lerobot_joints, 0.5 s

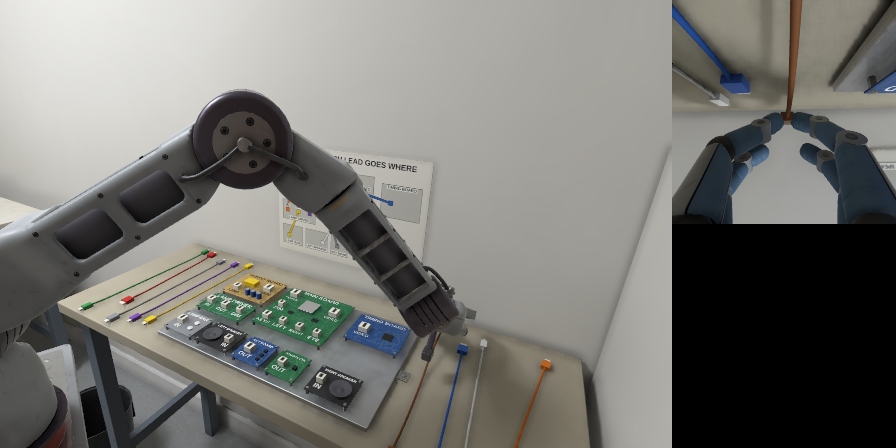R joints 24 52 89 -83 -38 -41, 1061 -177 57, 76 33 -57, -40 92 -1, 6, tips 19 -7 146, 18 15 147, -18 25 147, -18 -25 147. Torso joints 355. Base. Camera 435 -581 531, 57 74 -35, 80 -60 3
{"j1.pos": 24.5, "j2.pos": 51.9, "j3.pos": 88.9, "j4.pos": -83.5, "j5.pos": -38.0, "j6.pos": -40.9, "grip.pos": 4, "thumb_x.pos": 18.9, "thumb_y.pos": -7.0, "thumb_z.pos": 145.5, "index_x.pos": 18.4, "index_y.pos": 14.6, "index_z.pos": 146.5, "middle_x.pos": -18.4, "middle_y.pos": 24.5, "middle_z.pos": 146.6, "ring_x.pos": -18.4, "ring_y.pos": -24.5, "ring_z.pos": 146.6, "t1.pos": 355.5, "forward.pos": 0.0, "left.pos": 0.0, "turn_left.pos": 0.0}

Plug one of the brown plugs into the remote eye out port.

{"j1.pos": 31.8, "j2.pos": 45.9, "j3.pos": 85.0, "j4.pos": -104.0, "j5.pos": -58.0, "j6.pos": -33.8, "grip.pos": 0, "thumb_x.pos": 18.9, "thumb_y.pos": 26.8, "thumb_z.pos": 120.8, "index_x.pos": 18.4, "index_y.pos": -36.4, "index_z.pos": 105.5, "middle_x.pos": -18.4, "middle_y.pos": 24.9, "middle_z.pos": 146.7, "ring_x.pos": -18.4, "ring_y.pos": -24.9, "ring_z.pos": 146.7, "t1.pos": 355.5, "forward.pos": 0.0, "left.pos": 0.0, "turn_left.pos": 0.0}
